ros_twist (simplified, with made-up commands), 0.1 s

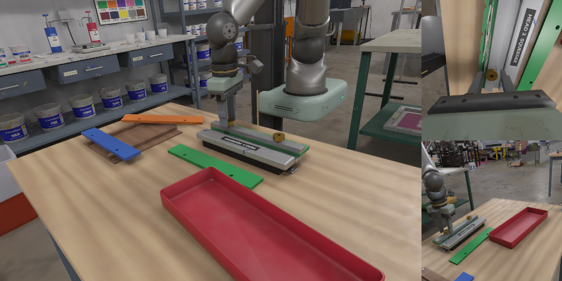R 56 -465 66, 0 0 -100, 25 -97 0, 38. Base. Camera 512 -961 341, -66 61 -44, 71 70 -9

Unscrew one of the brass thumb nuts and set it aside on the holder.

twist: {linear: {x: 0.000, y: 0.000, z: 0.000}, angular: {x: 0.01, y: -0.01, z: -2.28}}
gripper: {position: 0.038}
cmd_vel: {linear: {x: 0.000, y: 0.000}, angular: {z: 0.00}}
